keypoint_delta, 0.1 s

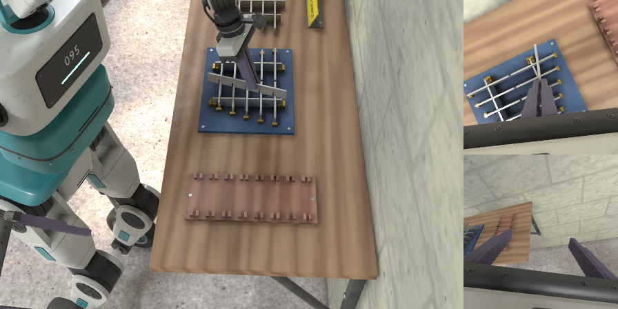R -281 845 413, 83 55 10, -14 38 -92, 128. L 35 1005 1021, 29 95 -11, -34 0 -94, 4. Base. Camera 1921, -2 79 62, 100 2 0

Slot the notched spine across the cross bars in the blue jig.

R500500500 L501504532508500514499500507 B500500500
